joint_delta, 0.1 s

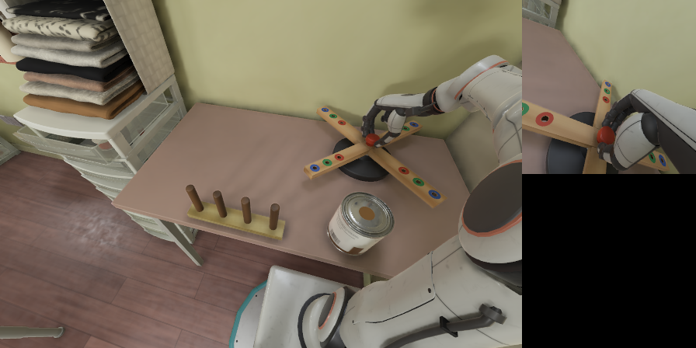R joints 20 3 102 21 62 -83, 615 -67 113, 4 2 -100, 87 49 5, 32, tips 21 39 176, 34 92 177, 9 93 177, -14 57 90, -30 55 81. Torso joints 421. Camera 14 175 558, 61 16 -78, 25 -97 0

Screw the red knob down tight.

R492488512492468558485t504537488i498482495m500483494r500500496l501501497
